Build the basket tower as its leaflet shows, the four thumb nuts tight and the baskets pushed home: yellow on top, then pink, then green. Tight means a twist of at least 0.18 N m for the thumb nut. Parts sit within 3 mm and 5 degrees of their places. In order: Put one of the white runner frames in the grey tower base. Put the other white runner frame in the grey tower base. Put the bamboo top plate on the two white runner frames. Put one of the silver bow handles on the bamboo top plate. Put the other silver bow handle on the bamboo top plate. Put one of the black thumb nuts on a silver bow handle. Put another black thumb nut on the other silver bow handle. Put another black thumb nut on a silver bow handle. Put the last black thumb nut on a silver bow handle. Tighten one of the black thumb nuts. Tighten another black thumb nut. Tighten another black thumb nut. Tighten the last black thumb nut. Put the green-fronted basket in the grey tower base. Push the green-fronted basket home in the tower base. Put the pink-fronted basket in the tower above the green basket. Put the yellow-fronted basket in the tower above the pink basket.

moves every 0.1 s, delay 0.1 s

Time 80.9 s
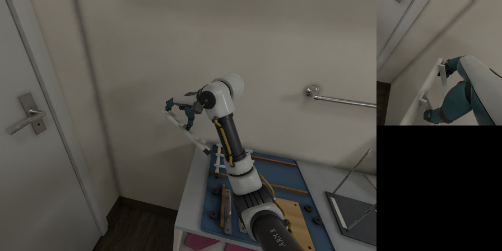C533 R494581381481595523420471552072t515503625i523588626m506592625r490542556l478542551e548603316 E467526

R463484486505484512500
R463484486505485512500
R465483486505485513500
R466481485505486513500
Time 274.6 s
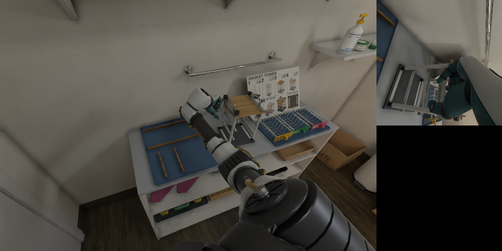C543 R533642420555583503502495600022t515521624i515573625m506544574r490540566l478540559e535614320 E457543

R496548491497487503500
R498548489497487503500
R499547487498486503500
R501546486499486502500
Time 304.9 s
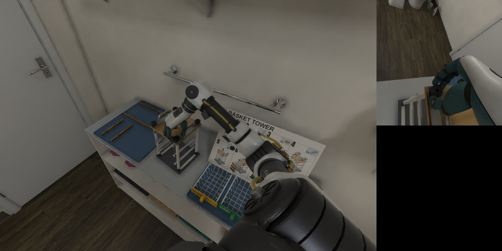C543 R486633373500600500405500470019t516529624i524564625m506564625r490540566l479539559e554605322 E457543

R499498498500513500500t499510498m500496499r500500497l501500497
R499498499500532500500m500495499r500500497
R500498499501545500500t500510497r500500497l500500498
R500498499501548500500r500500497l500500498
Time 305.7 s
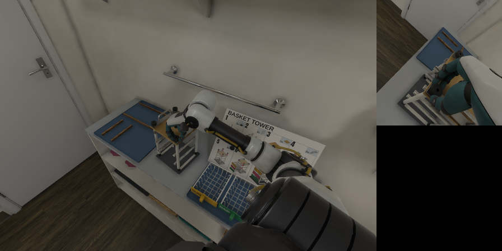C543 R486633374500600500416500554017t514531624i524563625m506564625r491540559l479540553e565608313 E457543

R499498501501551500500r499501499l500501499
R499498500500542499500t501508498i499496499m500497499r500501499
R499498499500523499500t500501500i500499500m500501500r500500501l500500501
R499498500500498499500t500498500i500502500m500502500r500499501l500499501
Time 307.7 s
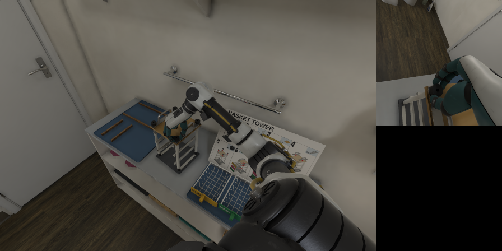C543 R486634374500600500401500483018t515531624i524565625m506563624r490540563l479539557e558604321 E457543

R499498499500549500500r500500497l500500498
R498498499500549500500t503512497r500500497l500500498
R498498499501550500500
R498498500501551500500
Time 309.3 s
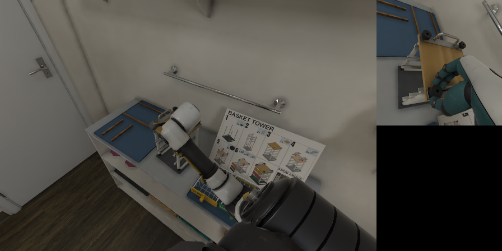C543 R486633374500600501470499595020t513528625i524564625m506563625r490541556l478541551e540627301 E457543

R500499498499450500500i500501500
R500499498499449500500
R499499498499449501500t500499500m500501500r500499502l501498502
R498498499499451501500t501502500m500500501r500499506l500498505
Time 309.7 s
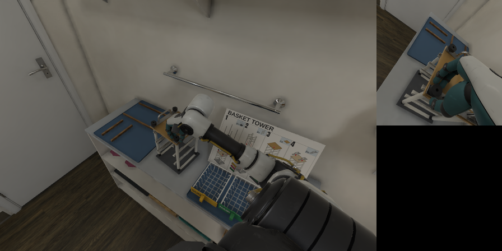C543 R486633374501600501417501556025t514526624i524567625m506567625r490541556l478541551e564609312 E457543

R498498499499452501500t501506500i500501500m500496500r500499510l500498509
R498498499499451501500m500496500
R498498499499457501500t501502500m500498500
R498498499500475501500t501504499i500497500r500501500l501500500
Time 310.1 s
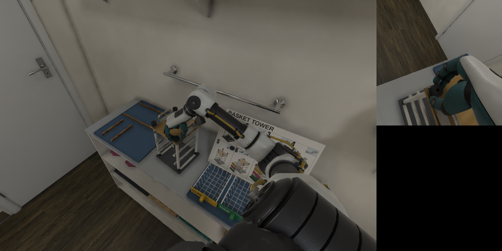C543 R486633374500600500400501491022t515530625i524568625m506565625r490540565l478539559e560604320 E457543

Rt501510497i499495499m500497498r500500497l501500497
Rt501514495i499493498m500495497
R500498498500508500500i499495499m500495498r500500497
R499498498500526499500t501513496i500494499m500494498r500500497l501501497
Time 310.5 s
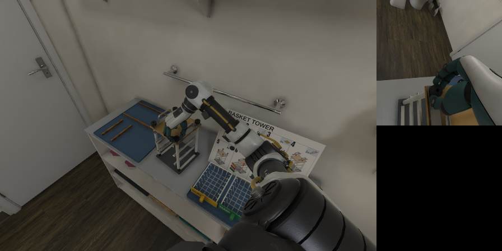C543 R486633374500600500405500469018t516531624i523565625m506563624r490540564l479539557e554605322 E457543

R500498498500542499500r500500497
R499498498500548500500t501509498i500496499m500497499r500500497
R499498498500548501500t502510498i499496499m499496499r500500497l500500498
R499498498501549501500t502512497l500500498
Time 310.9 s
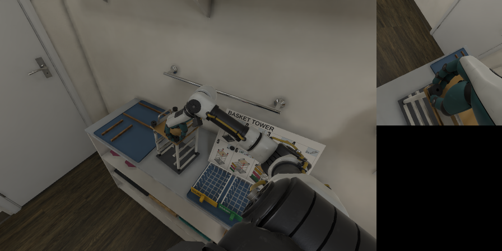C543 R486633374501600500402501518018t514531624i524565625m507563624r490540560l479540554e565603317 E457543

R498498499501550500500t503514496i499495499m500494498r500501497l500500498
R498498500501551500500t503513496l500501498
R498498500500552500500t503514496i499493498m500494498
R498498500500547499500t502510498i499496499m500496499
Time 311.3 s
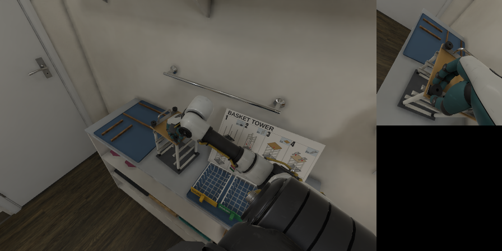C543 R486633374499600500436499577017t515531624i524565625m506563625r491540557l479540552e558617308 E457543

R498498499500529499500t500503500i500499500m500499500l500499501
R498498500500506498500t500499500i500502500m500502500r500500501
R500499501500480499500t501497500i500504500m500504500
R500499500500461499500t501498499i500504500
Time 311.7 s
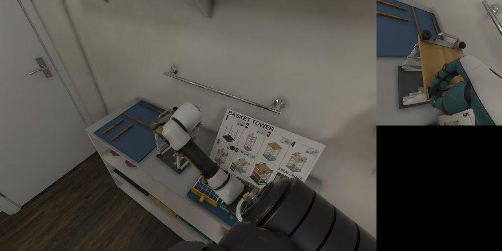C543 R486633374499600500472500596020t513529625i524565625m506563625r491541557l479540552e540627300 E457543

R501499498500450499500i500501500
R500499498499448500500
R499498498499449501500
R498498499500451501500t500498500m500501500r500500502l500500503
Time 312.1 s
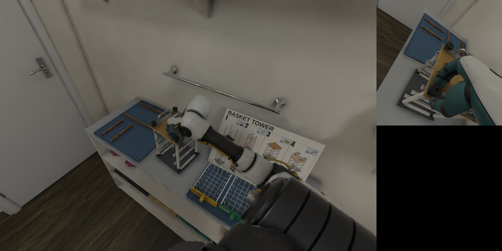C543 R486634374501600500421501562025t514527624i524567625m506567625r491541558l479540552e563611311 E457543

R498498500500452501500t501504500i500496500m500495500r499500508l500499507
R498498500500451500500m500495500
R499498500499452501500t500504500i500496500m500495500
R499498499499467501500t499500500i499500500m500499499r500500502
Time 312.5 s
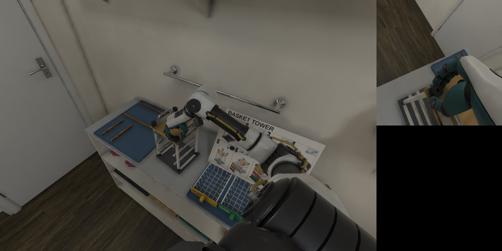C543 R486633374501600501400501498021t515529624i524565625m506565626r490540564l478539558e562604320 E457543

Rt499506498i499498499m500498498r500500499l501501499
Rt501511497i499495498m500496498r500500497l501501497
R500498498500503500500t501509498i500496499m500497499
R500498498500518500500i500496499r500500497l501500497
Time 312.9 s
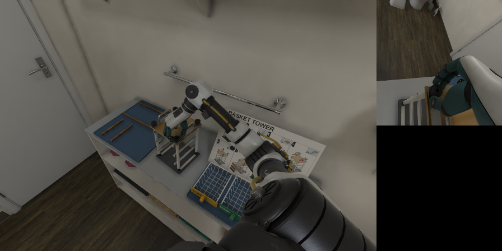C543 R486634374500600500405500469019t515530624i523564625m506563624r490540564l479539558e554605322 E457543

R500498498500537499500t501509498i499495499m500497499r500500497l501500498
R500498498501546499500t501508498i499496499l500500498
R499498498501548500500t502509498i499495499m500496499r500500497l500500498
R499498498501548501500t503511497i499494498m499495498l500500498
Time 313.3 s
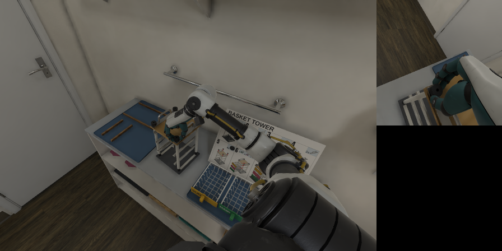C543 R486634374501600500401501511018t514531624i524564625m507563625r490540561l479540555e564603318 E457543

R498498499500550501500t503512496i499493498r500501497l500501498
R498498499500552500500l500501498
R498498499501552500500t503513496i499492498m500494498r500501498
R498498500501551499500m500495499r500501498l500501499
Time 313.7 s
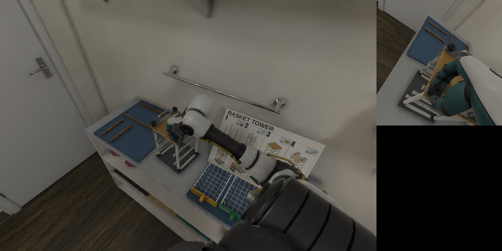C543 R486634374500600499431500572017t514531624i524564625m506562624r490541558l478540552e560614309 E457543

R498498499500537499500
R498498499500518499500
Ri499493498r500502499l500501499
hold
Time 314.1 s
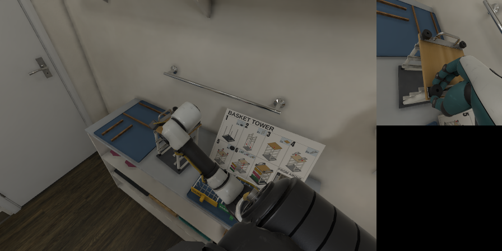C543 R486634374499600500474500597017t513531624i524563625m506562625r490542556l478541551e539628300 E457543

hold
Rt502509498i499496499m500497499
R499498499500496500500t500502500i500499500m500499500r500499500
R499498500500479500500t500499500i500502500m500502500
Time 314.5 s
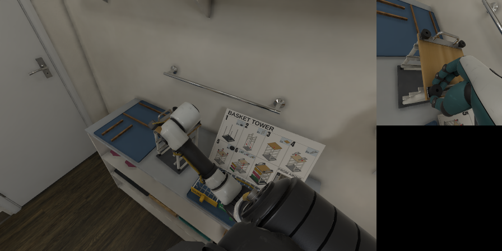C543 R486634374500600500475500597017t514530624i524563625m506562625r490543555l478542551e537628300 E457543

R499498500500462500500t500497500i500504500m500504500
R500498499500452500500
R500499498500449500500i500502500
R499499498499449501500
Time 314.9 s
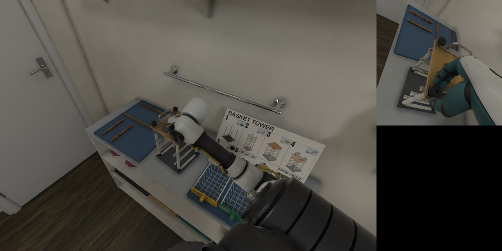C543 R486633374501600500435500576024t514527624i524567625m506565625r490543556l478542550e558617308 E457543

R498498499499451501500t500499500m500502500r500499502l501498503
R498497500500452501500t501505500i500496500m501496500r500498511l501497509
R498498500500451501500
R499498500499451501500i500496500
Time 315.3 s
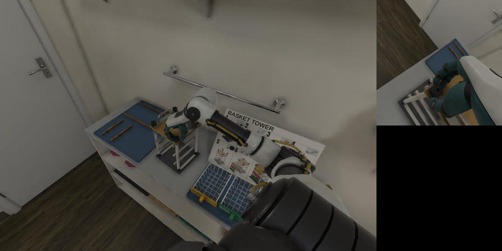C543 R486634373501600500402501517024t514527624i524567625m506566625r490541559l478540554e565603317 E457543

R499498499499465501500t500501500i500499500m500499500
R499498498500484500500t500507498i499498499m499498498r500500499l500500499
Rt500513496i499495498m499495497r500500497l501500497
R500498498500502500500t500514495
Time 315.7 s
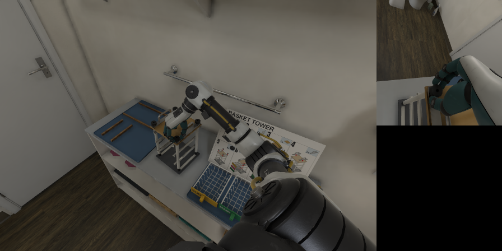C543 R486633373500600500405500469020t516529625i524564625m506564625r490540566l479539559e554605322 E457543

R499498499500517500500t500514496i499494498m500494498r500500497l501501497
R499498499500535500500r500500497
R500498499501546500500l500500498
R499498499501548500500t499509498i500497500m500496499r500500497l500500498
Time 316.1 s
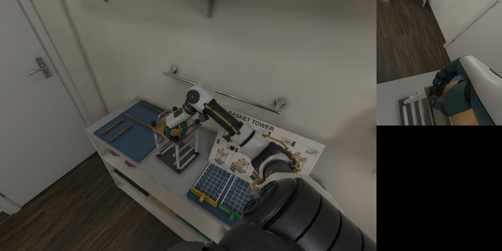C543 R486634373500600499400500492018t515530624i524563625m506563625r490540562l479540556e560604320 E457543

R499498499500549500500l500500498
R498498499500550501500t500511497i499495499m500494498r500500497l500501498
R498499500501551500500t501513496i499494498m500493497l500501498
R499498500501551500500r499501498
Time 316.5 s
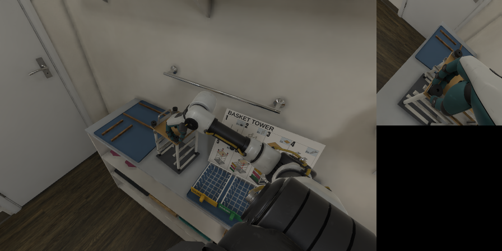C543 R486633374500600500418500557018t514530624i524563625m506564625r491540559l479540553e565609312 E457543

R499498501500552499500i499496499
R499498500500538499500t500506498i499498499m500497499r500500499
Rt499500500i500501500m500501500r501499501l500500501
R500498501500492499500t501498500i500503500m500503500
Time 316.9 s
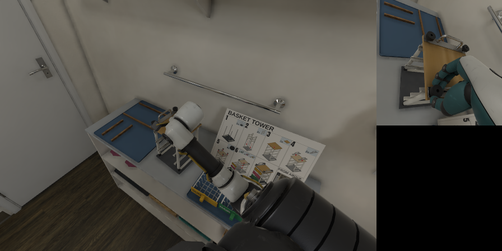C543 R486633374499600500471499596018t513530624i524563625m507564625r490541557l479541552e541627301 E457543

R501498500500469499500t501497500i500504500m500504500r500500501
R501499499500454499500
R500499498499449500500
R499499498499449500500i500501500r500500502l500499502
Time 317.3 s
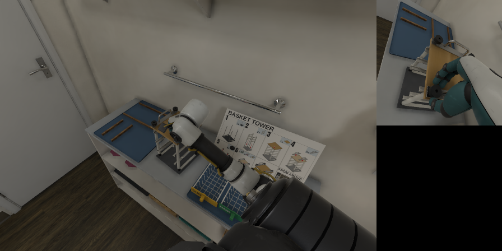C543 R486633374500600501441500581026t514526624i524566625m507568625r491540558l478541553e555619307 E457543

R498498498499449500500t501499500r500500504l501498503
R497498499499450501500t501502500i500502500m500498500r499500507l501498506
R498498499499451501500t501504500m500495500
R499498499499451501500
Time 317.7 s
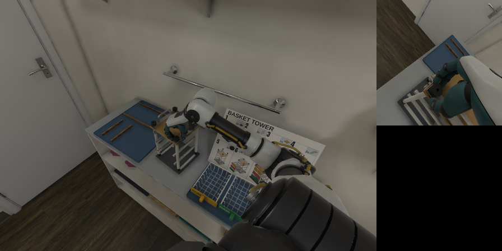C543 R486634374501600500403501523027t515526624i524568625m507568625r490540562l479539556e565604317 E457543

R499498499500458501500t500504500m500495500r500500501
R498498498500477501500t500501500i500501500m500499499
Rt500504499i500499500m500498499
R500498498t500508498i499497500m499498499r500500497l500500498
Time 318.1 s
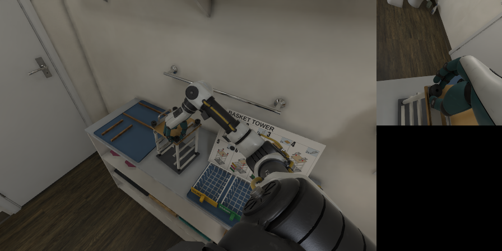C543 R486633373500600500405500470023t515529624i524570625m507564625r490540566l479539559e554605322 E457543

R500498498500509500500t500506498i500498500
R500498499500528500500i500498500m500497499r500500497l501500497
R500499499500543500500t501506499m500496499r500500497l501501497
R499498498500548500500t501507499i500498500
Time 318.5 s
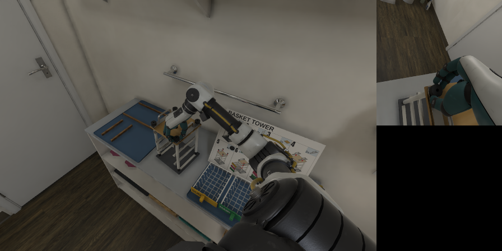C543 R486634374500600500401500486020t515530624i524567625m506564625r490540563l479539557e559604321 E457543

R499498497500548501500t502508498i499497499m500496498r500500497l500500498
R498498497501549501500t502509497m500495498r500501497l500500498
R497498498501551500500t503510497i499497499m500494498l500500498
R497498499500552500500t503511497i500496499r500501497l500501498
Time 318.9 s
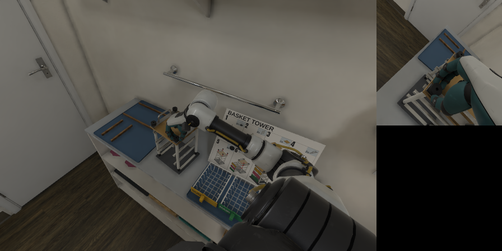C543 R486634374500600500414500551017t514532623i523566625m506563625r490540560l479539554e566607313 E457543

R497498499500551500500i500496499m500494498
R497498499501545500500t504512497r500501498l500501499
R497498499501527499500l500501499
R498498499500511499500r500501499
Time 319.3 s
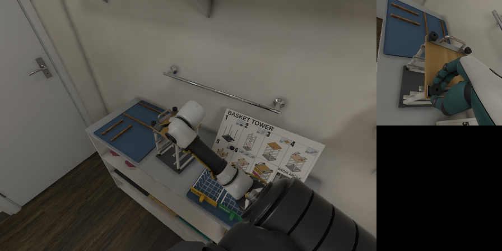C543 R486634374499600500466500594017t513531624i523565624m507562625r490541557l479540552e543626302 E457543

R498498500r499501499l500501499
hold
R499499499
hold
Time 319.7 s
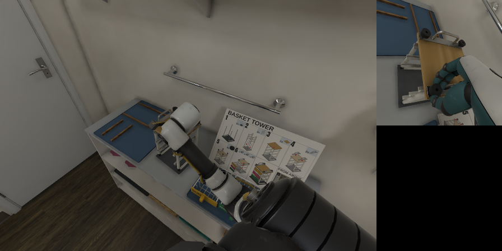C543 R486634374500600500475500597017t514532624i523565624m507562625r490542556l478542551e537628300 E457543

hold
hold
hold
R497498500t502506499i500498500m500497499
R497498500500496500500t499500500i500499500m500499500
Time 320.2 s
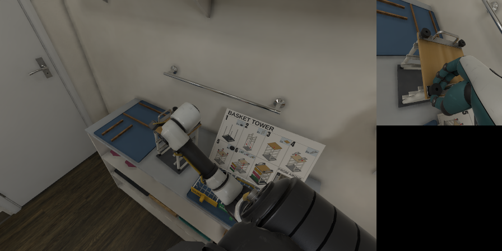C543 R486634374500600500475500597017t514532624i523566624m507562625r489542556l478542551e538628300 E457543

R497498501501479500500t500498500i500502500m500502500
R498498500501461500500t501498500i500504500m500504500
R499498499500451500500i500503500m500503500
R499499499499448500500i500499500
